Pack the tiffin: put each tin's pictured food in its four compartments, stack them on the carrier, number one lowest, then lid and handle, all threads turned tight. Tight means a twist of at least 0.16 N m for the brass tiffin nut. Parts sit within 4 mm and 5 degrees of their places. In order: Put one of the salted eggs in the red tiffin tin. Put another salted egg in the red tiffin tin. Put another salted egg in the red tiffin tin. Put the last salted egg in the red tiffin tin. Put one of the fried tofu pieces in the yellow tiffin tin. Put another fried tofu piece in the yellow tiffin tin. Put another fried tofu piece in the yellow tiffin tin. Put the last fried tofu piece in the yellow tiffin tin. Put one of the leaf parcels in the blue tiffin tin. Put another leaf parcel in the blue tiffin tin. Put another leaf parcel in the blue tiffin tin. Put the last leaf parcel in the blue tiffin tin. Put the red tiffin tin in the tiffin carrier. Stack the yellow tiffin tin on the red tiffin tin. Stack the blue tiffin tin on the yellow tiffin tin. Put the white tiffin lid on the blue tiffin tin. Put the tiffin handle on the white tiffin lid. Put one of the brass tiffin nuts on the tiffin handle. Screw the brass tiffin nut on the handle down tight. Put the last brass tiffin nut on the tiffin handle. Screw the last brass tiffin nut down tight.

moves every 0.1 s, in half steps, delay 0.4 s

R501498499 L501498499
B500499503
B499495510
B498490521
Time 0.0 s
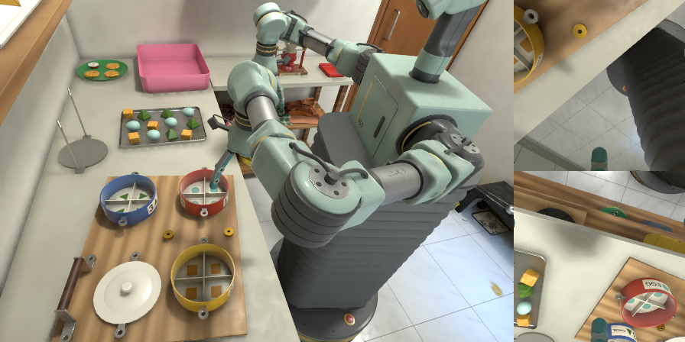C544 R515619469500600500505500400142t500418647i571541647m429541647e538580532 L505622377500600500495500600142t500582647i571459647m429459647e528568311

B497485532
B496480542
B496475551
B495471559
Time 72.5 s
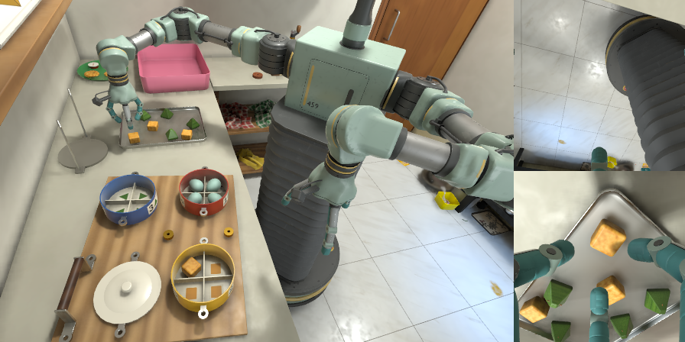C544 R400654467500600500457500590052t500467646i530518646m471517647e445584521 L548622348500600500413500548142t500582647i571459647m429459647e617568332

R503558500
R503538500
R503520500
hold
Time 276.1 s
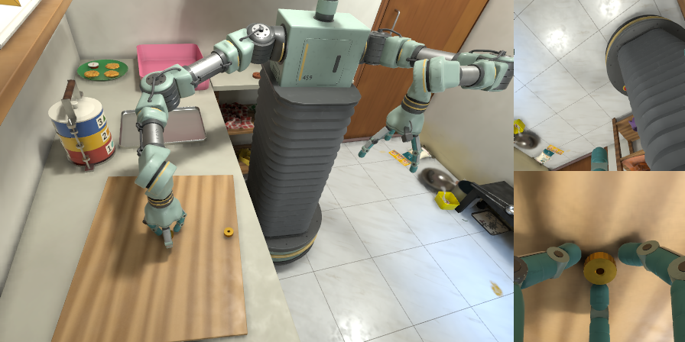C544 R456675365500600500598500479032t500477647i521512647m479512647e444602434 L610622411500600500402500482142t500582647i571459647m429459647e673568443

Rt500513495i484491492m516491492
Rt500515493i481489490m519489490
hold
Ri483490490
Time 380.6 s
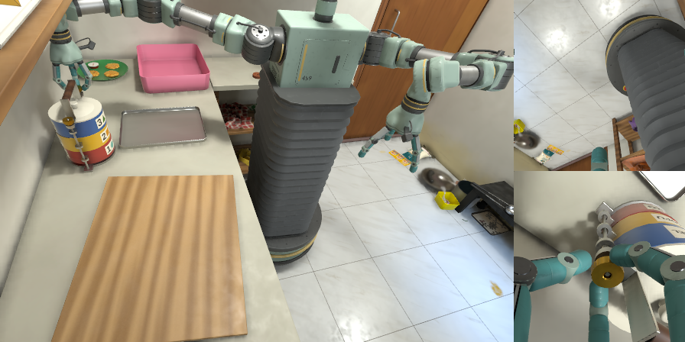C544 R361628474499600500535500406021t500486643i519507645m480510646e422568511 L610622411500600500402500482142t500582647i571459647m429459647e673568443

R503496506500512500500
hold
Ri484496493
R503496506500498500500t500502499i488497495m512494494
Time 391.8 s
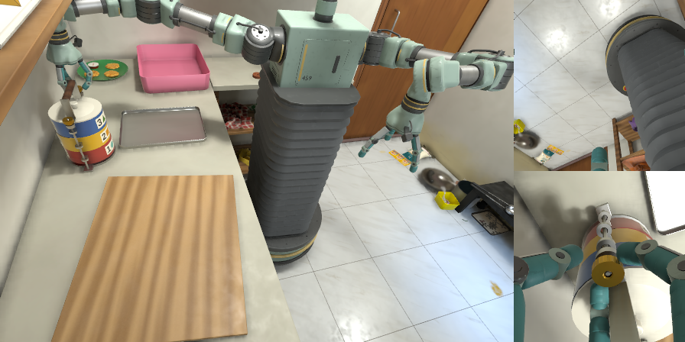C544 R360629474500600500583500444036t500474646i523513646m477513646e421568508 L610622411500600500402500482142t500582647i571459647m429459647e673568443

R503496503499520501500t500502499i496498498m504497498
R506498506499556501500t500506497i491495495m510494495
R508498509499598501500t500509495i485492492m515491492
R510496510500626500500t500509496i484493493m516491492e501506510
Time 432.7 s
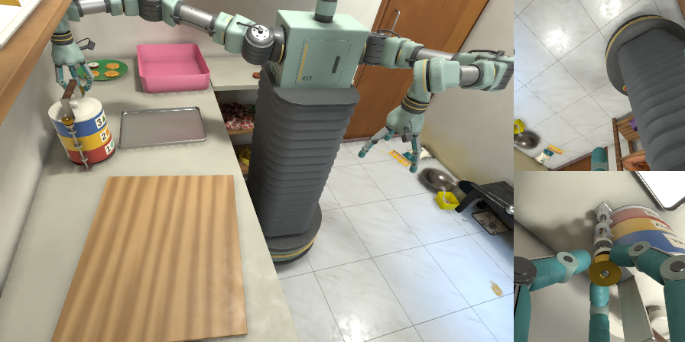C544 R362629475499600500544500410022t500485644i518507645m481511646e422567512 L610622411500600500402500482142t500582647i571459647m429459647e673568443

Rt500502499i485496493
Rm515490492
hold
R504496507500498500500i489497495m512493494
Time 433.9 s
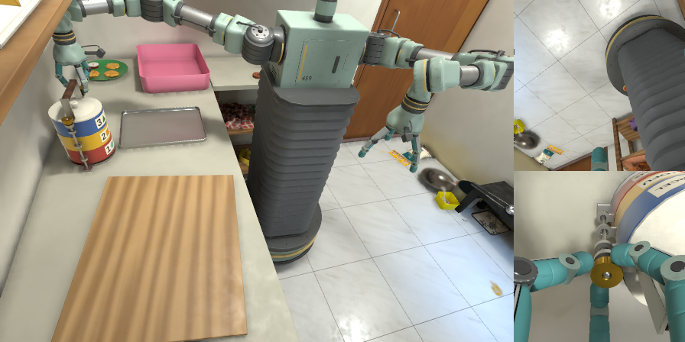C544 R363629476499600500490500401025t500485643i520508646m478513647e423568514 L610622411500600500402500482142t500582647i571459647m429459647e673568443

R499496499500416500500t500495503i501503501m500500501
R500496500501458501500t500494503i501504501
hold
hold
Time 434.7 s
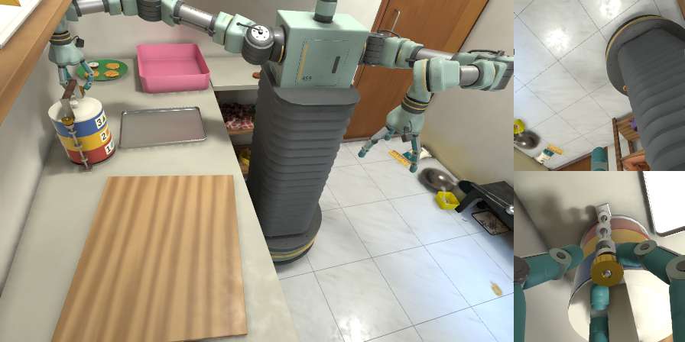C544 R361629474500600500583501444035t500476646i522512646m477513647e422566510 L610622411500600500402500482142t500582647i571459647m429459647e673568443

R503496506500518500500t500499500i498500499m502500499e499510501
R506496506499556501500t500503499i493497497m507497497
R507496507497598500500t500508497i488493494m512493494
R510496507497626500500t500511495i484491492m516491492
R511496509500636500500
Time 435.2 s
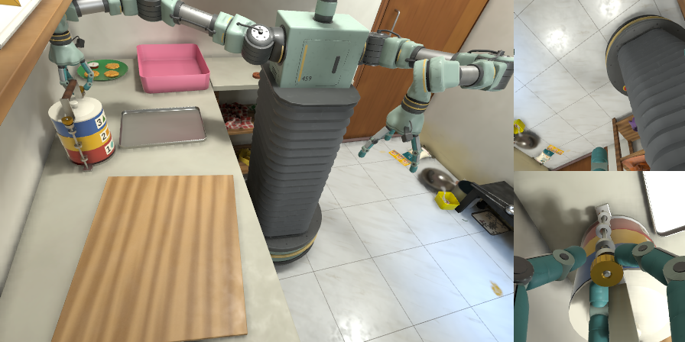C544 R361629474500600500582501442029t500479646i521511647m480511647e422566510 L610622411500600500402500482142t500582647i571459647m429459647e673568443

R513496507500638500500t500504498i485495493m515491492e500510511
R513496507500630500500e500514511
R511494506500590500500i486496494
R508494506500544500500
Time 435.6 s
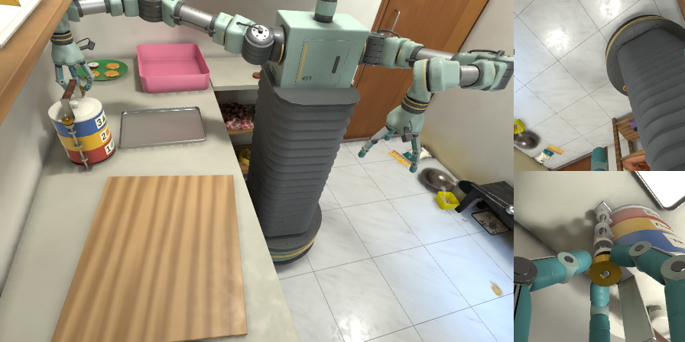C544 R362629475500600499534500406021t500485643i519507645m481511646e422568513 L610622411500600500402500482142t500582647i571459647m429459647e673568443

hold
Rm516491492
hold
hold
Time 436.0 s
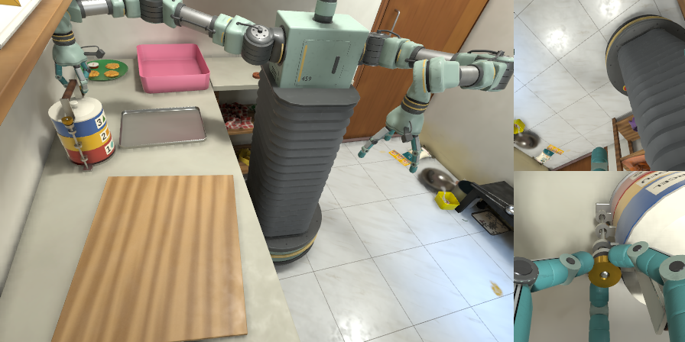C544 R363629475499600500466500406021t500486643i518507645m481511646e423569515 L610622411500600500402500482142t500582647i571459647m429459647e673568443

hold
R504496507500486500500t500502499i487496494m515492492
R503496509500466500500t500501500i494498498m507496497
R500496508501428499500t500499500i501500500m500501500
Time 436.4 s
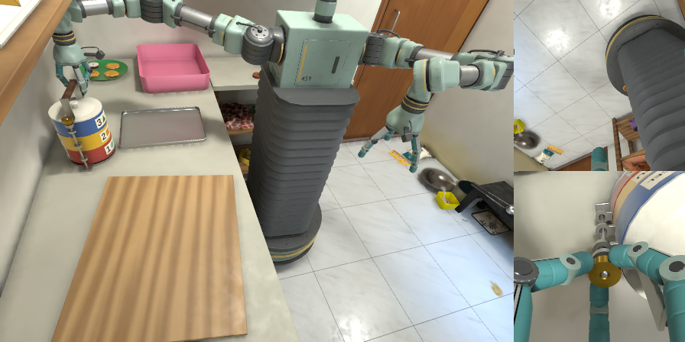C544 R363629475499600500463500407021t500486643i518507645m481511646e423569515 L610622411500600500402500482142t500582647i571459647m429459647e673568443

R496496507501398499500t500498500i502500500m499501500
R493496504500376500500t500497500i503500500m498502500
R492496500500370500500t500496501i503501500m498502500e495500480
R493498496500370500500t500497500
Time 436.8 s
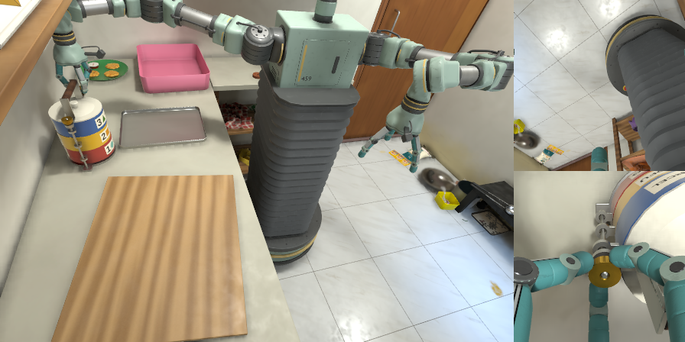C544 R363629475499600500475499403022t500486643i518509645m480511646e423569515 L610622411500600500402500482142t500582647i571459647m429459647e673568443

R493498496500378500500t500497501i501501500m500501500
R497498497500416500500t500495502i501502501
R500496500t500494502i501503501
Rt500494502i501503501
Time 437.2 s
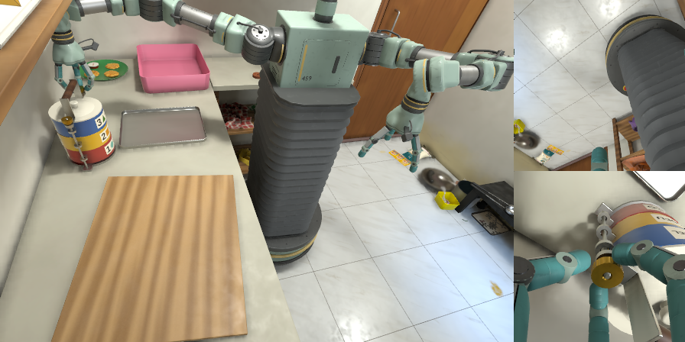C544 R362629475500600500556500417029t500482644i522509646m477513647e422568512 L610622411500600500402500482142t500582647i571459647m429459647e672568443

Ri501502500
hold
Rt500503501i496498500m504498500
Ri496498500
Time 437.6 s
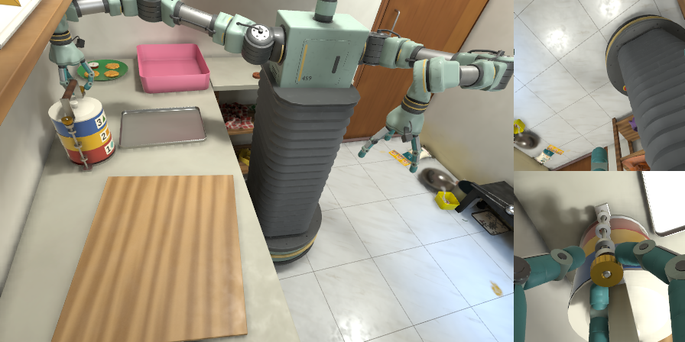C544 R361629475500600500582500443034t500477645i522511646m477513647e422567510 L610622411500600500402500482142t500582647i571459647m429459647e672568443

Rt500505500i496498500m504498500
R503496503500506500500t500501500i499500500m501500500
R501496504500518500500t500504498i494497498m505497498
R504498507500558500500t500507497i489494495m511494495
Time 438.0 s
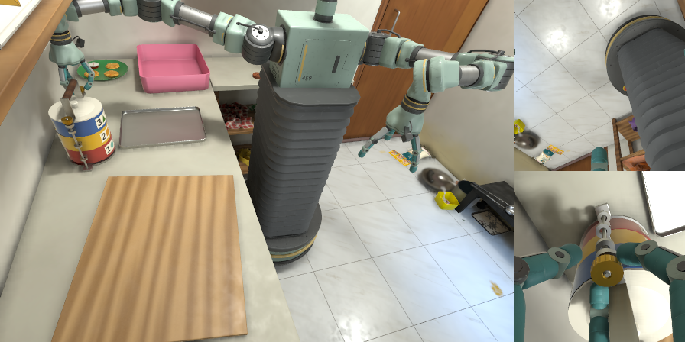C544 R361629475500600500582500443032t500476647i521511647m479512647e422567510 L610622411500600500402500482142t500582647i571459647m429459647e673568443

R508498509499598501500t500512494i483491491m516491491
R511496509499626501500t500509496m515491492e501510518
R511496509500636500500e501514516
R513496507500638500500t500504498i485496493m515492492
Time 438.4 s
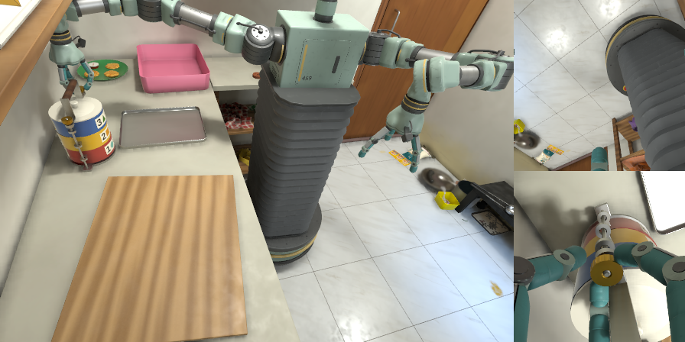C544 R361629475500600500574500433026t500481645i520510646m481511646e422567510 L610622411500600500402500482142t500582647i571459647m429459647e673568443

R513494507500630500500
R511494506500590500500m516492492
R508494506500546500500
Rt500503499
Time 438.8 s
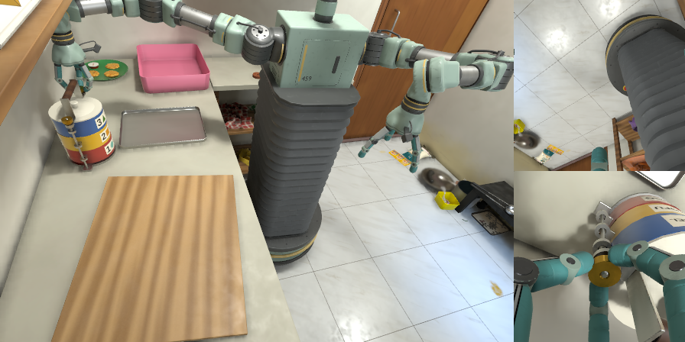C544 R363629475500600500503500400021t500486643i518507645m481510646e422569514 L610622411500600500402500482142t500582647i571459647m429459647e673568443

hold
hold
R504496507499484499500t500502499i489497495m512493494
R501496507500464500500t500501500i496499499m504498499
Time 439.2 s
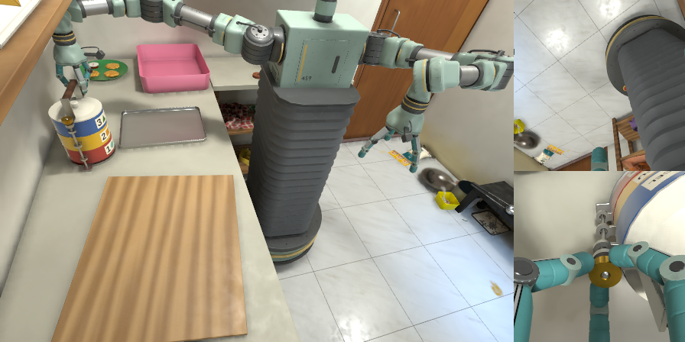C544 R363629475499600500463500407021t500487643i518507645m481511646e423569515 L610622411500600500402500482142t500582647i571459647m429459647e673568443

R498496507500428500500t500499500i501500500m500501500
R496496507500398500500t500498500i502500500m499501500
R493496504501378499500t500496500i503500500m498502500e496498479
R493498498501372499500t500496500
R493498493500370500500m499502499
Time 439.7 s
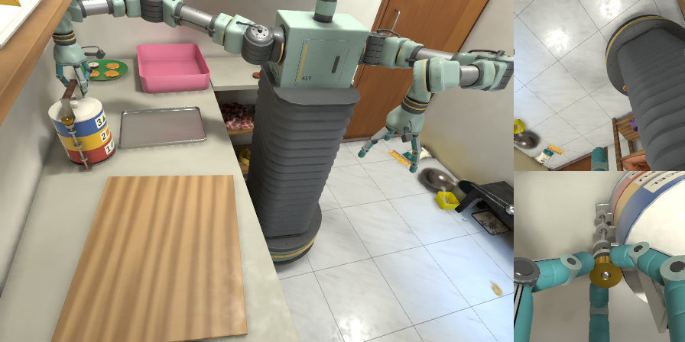C544 R363629475499600500475500403022t500486643i519509646m480511646e423568515 L610622411500600500402500482142t500582647i571459647m429459647e673568443

R494496494500378500500
R497496497500416500500t500495502i501502500m500501500
R500496500500458500500t500493503i501503501m500500501
Rt500493503i501503501
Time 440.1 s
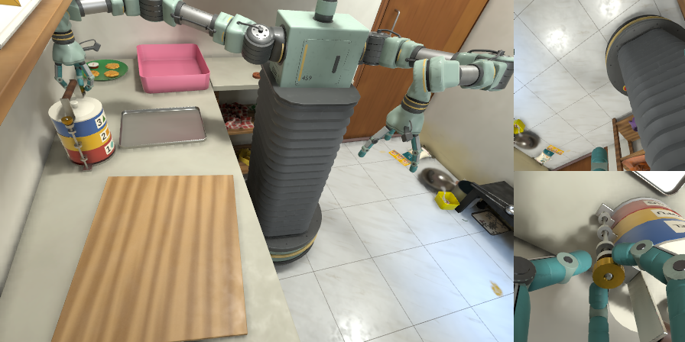C544 R362629476500600500547500412029t500483643i521509646m477513646e422567512 L610622411500600500402500482142t500582647i571459647m429459647e672568443

Rt500496501
Ri501501500
Rt500503500i496499500m504498500
Ri495498500m505498500
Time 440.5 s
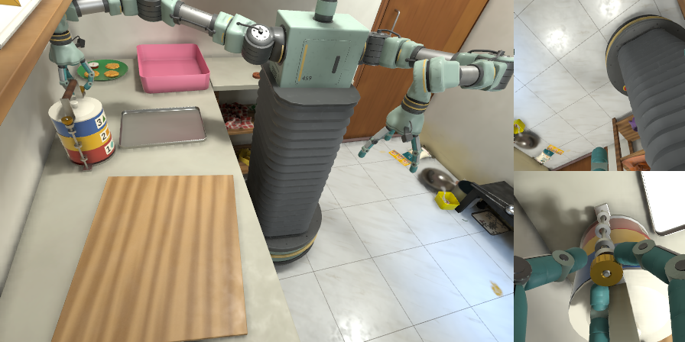C544 R361629475500600500582500443033t500478645i522511646m477513646e422566510 L610622411500600500402500482142t500582647i571459647m429459647e673568443

R501496504499502501500t500504501m505498500
R503498506499508501500t500504501i499500500m504498500
R503498506500518500500t500502499i495497498m505498498
R506498506500556500500t500505497i489494495m510494495e498510504
R507498507500598500500t500508495i485492492m515492492
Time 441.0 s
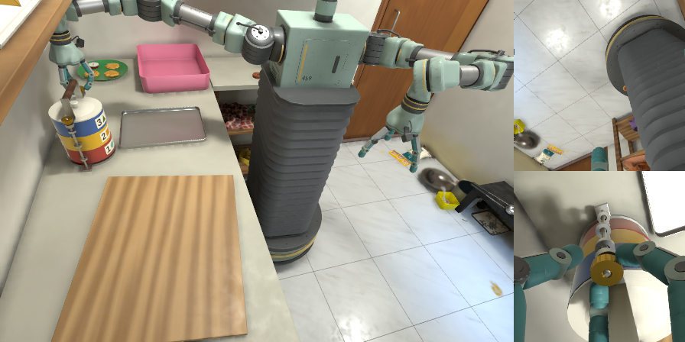C544 R361629475500600500583500444032t500477646i521512647m479512647e422566510 L610622411500600500402500482142t500582647i571459647m429459647e673568443

R510496507500628500500i485493492m515491492
R510496510500636500500t500505497i484494492m515491492
R511494509500638500500t500504498e501508513
R513494507500630500500m516491492e501512513
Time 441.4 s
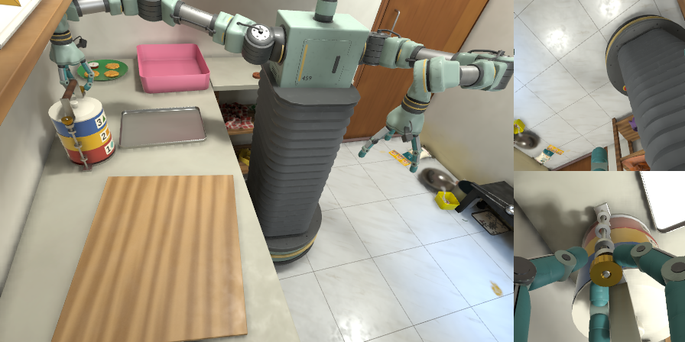C544 R361629475500600500575500433026t500481645i519510647m481511647e422567511 L610622411500600500402500482142t500582647i571459647m429459647e673568443

R511494506500592500500
Rt500503499i485496493m516491492
R507494507
hold
